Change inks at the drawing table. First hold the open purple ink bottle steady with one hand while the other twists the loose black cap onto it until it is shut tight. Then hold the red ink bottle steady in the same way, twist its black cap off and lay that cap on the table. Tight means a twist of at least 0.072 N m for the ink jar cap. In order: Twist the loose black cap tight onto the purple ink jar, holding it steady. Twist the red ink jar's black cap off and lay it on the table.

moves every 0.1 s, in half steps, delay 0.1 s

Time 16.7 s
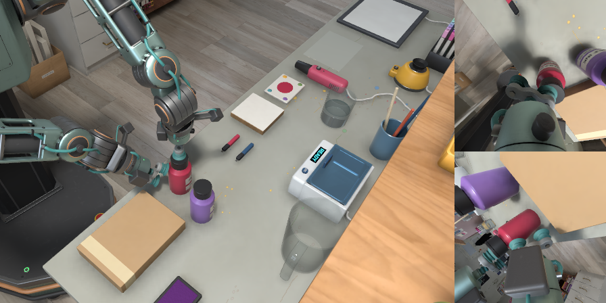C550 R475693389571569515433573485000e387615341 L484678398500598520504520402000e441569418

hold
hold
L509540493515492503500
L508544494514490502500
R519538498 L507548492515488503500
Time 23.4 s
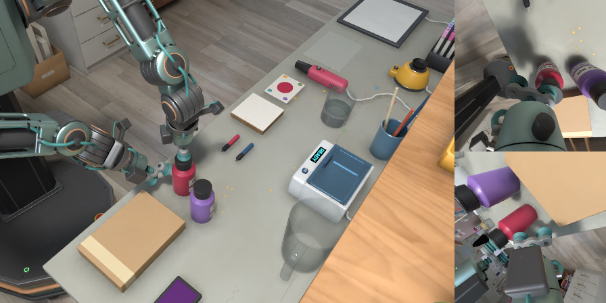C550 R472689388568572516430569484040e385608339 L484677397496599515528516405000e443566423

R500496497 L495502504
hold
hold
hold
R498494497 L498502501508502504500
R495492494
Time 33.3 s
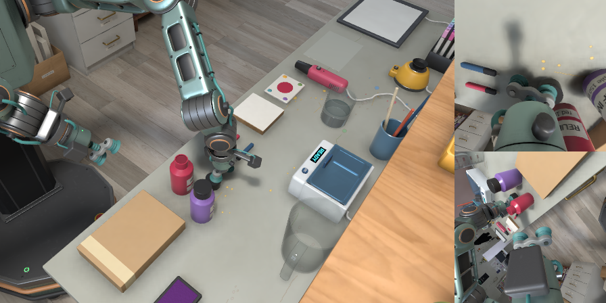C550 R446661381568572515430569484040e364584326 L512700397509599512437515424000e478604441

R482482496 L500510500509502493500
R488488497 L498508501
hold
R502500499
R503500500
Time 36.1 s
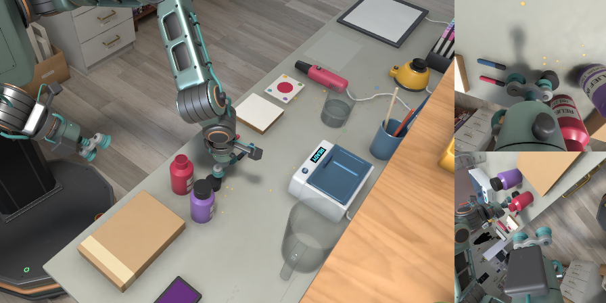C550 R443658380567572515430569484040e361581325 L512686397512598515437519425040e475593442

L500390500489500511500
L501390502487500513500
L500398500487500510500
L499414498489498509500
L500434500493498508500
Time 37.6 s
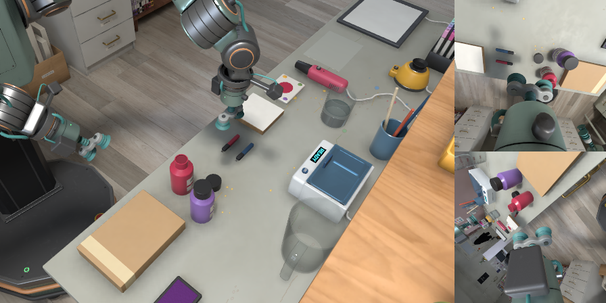C550 R443658380567572515430569484040e361581325 L513648397499600500436500423040e469575450

hold
hold
hold
hold
hold
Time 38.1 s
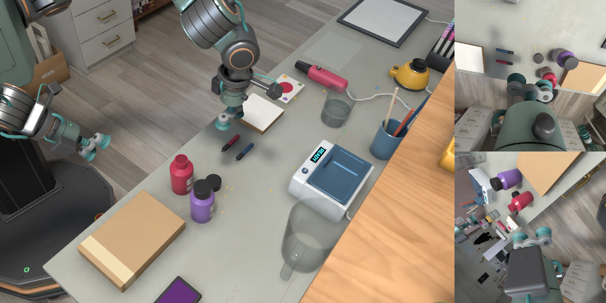C550 R443658380567572515430569484040e361581325 L513648397499600500436500423040e469575450

done
